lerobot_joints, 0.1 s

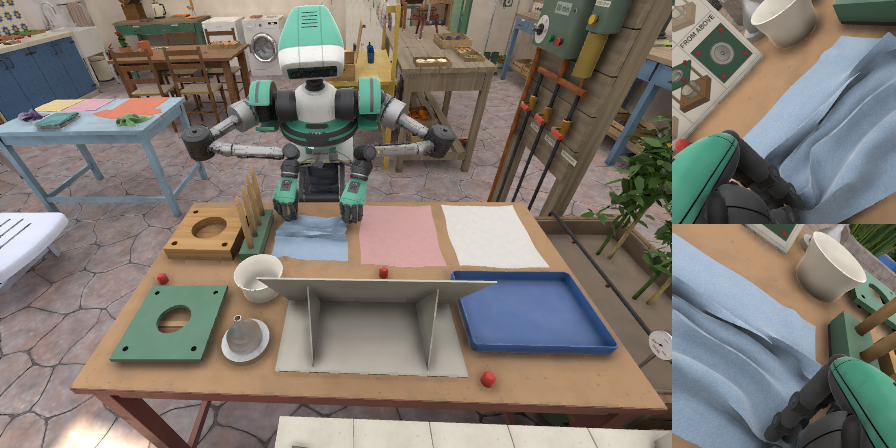R joints 94 42 -93 130 -138 93 -79, 456 -73 15, 1 2 -100, 98 -22 1, 4, tips 15 31 124, 21 45 124, 4 54 125, -13 46 122, -28 49 109. L joints 69 57 -62 127 50 -71 47, 494 117 35, 0 -4 -100, -94 34 -1, 0, tips 14 -42 124, 22 -51 126, 5 -50 125, -13 -47 122, -27 -49 109. Torso joints 162. Base. Camera 1326 122 696, -77 -4 -63, -2 100 -3
{"right_j1.pos": 93.8, "right_j2.pos": 42.3, "right_j3.pos": -92.9, "right_j4.pos": 130.0, "right_j5.pos": -138.4, "right_j6.pos": 93.1, "right_j7.pos": -79.1, "right_grip.pos": 4, "right_thumb_x.pos": 15.0, "right_thumb_y.pos": 30.7, "right_thumb_z.pos": 124.4, "right_index_x.pos": 20.6, "right_index_y.pos": 45.0, "right_index_z.pos": 123.8, "right_middle_x.pos": 3.9, "right_middle_y.pos": 53.7, "right_middle_z.pos": 124.8, "right_ring_x.pos": -12.5, "right_ring_y.pos": 46.5, "right_ring_z.pos": 122.0, "right_little_x.pos": -27.9, "right_little_y.pos": 49.1, "right_little_z.pos": 109.4, "left_j1.pos": 69.2, "left_j2.pos": 57.4, "left_j3.pos": -61.6, "left_j4.pos": 127.1, "left_j5.pos": 49.7, "left_j6.pos": -71.0, "left_j7.pos": 46.8, "left_grip.pos": 0, "left_thumb_x.pos": 14.1, "left_thumb_y.pos": -42.0, "left_thumb_z.pos": 124.1, "left_index_x.pos": 22.0, "left_index_y.pos": -51.2, "left_index_z.pos": 125.9, "left_middle_x.pos": 4.7, "left_middle_y.pos": -49.7, "left_middle_z.pos": 125.1, "left_ring_x.pos": -12.6, "left_ring_y.pos": -46.6, "left_ring_z.pos": 121.9, "left_little_x.pos": -27.2, "left_little_y.pos": -49.1, "left_little_z.pos": 109.4, "t1.pos": 161.8, "forward.pos": 0.0, "left.pos": 0.0, "turn_left.pos": 0.0}

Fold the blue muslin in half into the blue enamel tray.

{"right_j1.pos": 93.8, "right_j2.pos": 42.5, "right_j3.pos": -93.0, "right_j4.pos": 130.0, "right_j5.pos": -138.5, "right_j6.pos": 93.2, "right_j7.pos": -79.1, "right_grip.pos": 0, "right_thumb_x.pos": 16.0, "right_thumb_y.pos": 45.3, "right_thumb_z.pos": 120.4, "right_index_x.pos": 20.0, "right_index_y.pos": 39.7, "right_index_z.pos": 121.7, "right_middle_x.pos": 3.9, "right_middle_y.pos": 50.7, "right_middle_z.pos": 123.6, "right_ring_x.pos": -12.5, "right_ring_y.pos": 46.4, "right_ring_z.pos": 122.0, "right_little_x.pos": -27.0, "right_little_y.pos": 49.3, "right_little_z.pos": 109.3, "left_j1.pos": 69.3, "left_j2.pos": 57.4, "left_j3.pos": -61.6, "left_j4.pos": 127.1, "left_j5.pos": 49.7, "left_j6.pos": -71.0, "left_j7.pos": 46.8, "left_grip.pos": 1, "left_thumb_x.pos": 23.5, "left_thumb_y.pos": -90.6, "left_thumb_z.pos": 89.2, "left_index_x.pos": 17.1, "left_index_y.pos": -19.8, "left_index_z.pos": 107.8, "left_middle_x.pos": 5.0, "left_middle_y.pos": -35.3, "left_middle_z.pos": 116.4, "left_ring_x.pos": -12.6, "left_ring_y.pos": -46.6, "left_ring_z.pos": 121.9, "left_little_x.pos": -27.0, "left_little_y.pos": -49.6, "left_little_z.pos": 109.3, "t1.pos": 161.7, "forward.pos": 0.0, "left.pos": 0.0, "turn_left.pos": 0.0}
